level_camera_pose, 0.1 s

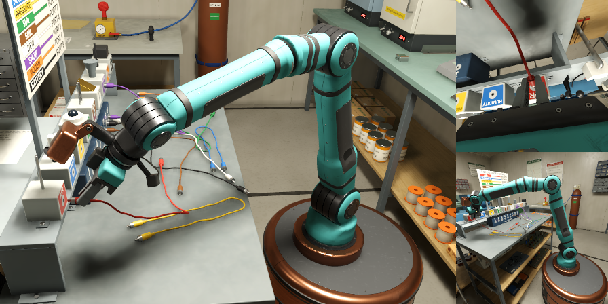R -284 545 717, -64 76 -8, 12 0 -99, 13. Base. Camera 1521, 2 51 86, 100 -4 0
R429636429436576492512500401013 B500500500

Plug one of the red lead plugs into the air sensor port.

R429636429436576492512500401000
